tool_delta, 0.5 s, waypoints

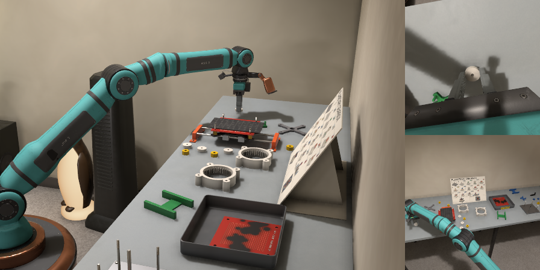R 171 644 2062, 1 100 0, 17 0 98, 32. Base. Camera 687, 1 35 94, 100 -2 0

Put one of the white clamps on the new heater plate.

R475436424501501512495 B500500500
